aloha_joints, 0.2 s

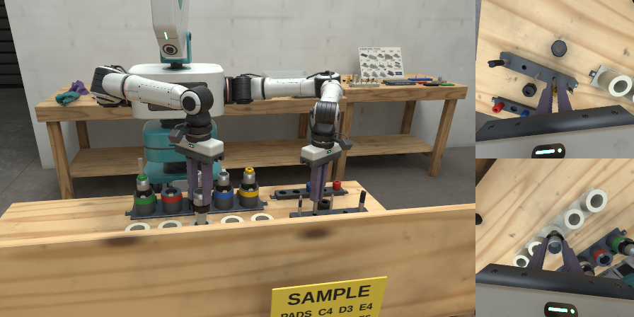R joints 108 -8 -107 49 -64 87 -78, 532 54 156, 0 0 -100, -74 -67 0, 36. L joints 108 65 -110 93 -83 87 -123, 469 402 99, 0 0 -100, 52 -86 0, 11. Torso joints 329. Base. Camera 1347 31 611, -91 14 -39, 14 99 1
[1.888, 1.143, -1.912, 1.621, -1.441, 1.513, -2.149, 0.09, 1.879, -0.141, -1.868, 0.861, -1.119, 1.526, -1.360, 0.28, 0.329, 0.000, 0.000, 0.000]

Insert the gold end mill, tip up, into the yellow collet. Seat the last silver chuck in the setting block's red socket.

[1.961, 1.151, -1.865, 1.686, -1.406, 1.618, -2.084, 0.00, 1.959, -0.073, -1.819, 0.990, -1.106, 1.562, -1.406, 0.20, 0.330, 0.000, 0.000, 0.000]
